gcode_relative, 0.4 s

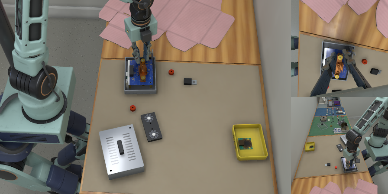R 339 226 62, 0 0 -100, 88 47 0, 21. Base. Camera 417 -712 1176, -4 56 -82, 100 6 -1

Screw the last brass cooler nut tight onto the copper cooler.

G91 G1 X-1.4 Y-1.3 Z-0.2 A0.0 B0.0 C16.0 S0.0
